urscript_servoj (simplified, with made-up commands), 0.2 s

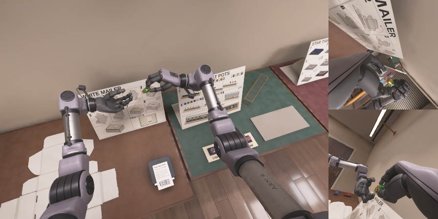R joints 43 9 57 102 -80 -66, 642 -83 340, 6 88 -48, 30 44 84, 11, tips 15 35 124, 22 62 125, 5 59 125, -12 43 56, -28 40 51. L joints 47 0 52 73 -89 94, 658 27 323, 0 -94 35, -10 35 93, 45, tips 15 -17 124, 23 -77 126, 5 -77 125, -11 -40 66, -27 -37 59. Torso joints 581. Base. Head -17 60. Camera 224 -20 877, 48 -15 -87, -30 -96 0
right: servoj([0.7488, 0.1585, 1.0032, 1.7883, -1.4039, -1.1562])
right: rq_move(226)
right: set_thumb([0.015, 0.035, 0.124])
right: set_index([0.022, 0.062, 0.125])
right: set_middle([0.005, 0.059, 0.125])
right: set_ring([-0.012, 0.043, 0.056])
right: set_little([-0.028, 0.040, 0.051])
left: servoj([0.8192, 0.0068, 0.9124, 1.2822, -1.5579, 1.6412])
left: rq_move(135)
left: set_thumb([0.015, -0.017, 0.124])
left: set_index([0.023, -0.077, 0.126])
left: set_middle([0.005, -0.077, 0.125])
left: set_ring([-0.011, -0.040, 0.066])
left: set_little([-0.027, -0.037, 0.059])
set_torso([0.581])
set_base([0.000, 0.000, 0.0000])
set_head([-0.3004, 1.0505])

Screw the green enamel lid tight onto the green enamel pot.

right: servoj([0.8368, 0.1337, 0.8728, 1.8696, -1.4246, -1.2513])
right: rq_move(255)
right: set_thumb([0.018, 0.054, 0.116])
right: set_index([0.021, 0.051, 0.121])
right: set_middle([0.005, 0.051, 0.121])
left: servoj([0.8916, -0.0335, 0.8475, 1.2911, -1.5990, 1.7089])
left: set_index([0.023, -0.076, 0.125])
left: set_middle([0.005, -0.076, 0.125])
set_base([0.000, 0.000, -0.0001])
